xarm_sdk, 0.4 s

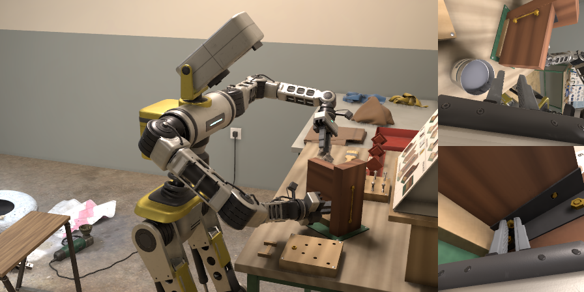R 455 181 890, 64 76 -12, 40 -19 90, 12. L 336 406 1007, 21 -74 -64, -29 -67 68, 24. Base. Camera 880 -1400 1667, -45 83 -33, 88 47 0
right.set_servo_cartesian([455.0, 180.5, 890.1, 97.7, -24.9, 136.7])
right.set_gripper_position(94)
left.set_servo_cartesian([336.4, 405.5, 1006.9, 133.0, -20.6, -2.4])
left.set_gripper_position(185)
base.move(0.0, 0.0, 0.0)

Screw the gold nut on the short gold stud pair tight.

right.set_servo_cartesian([454.5, 180.9, 890.4, 99.8, -30.5, 135.7])
right.set_gripper_position(63)
left.set_servo_cartesian([336.4, 405.4, 1006.7, 133.0, -20.6, -2.4])
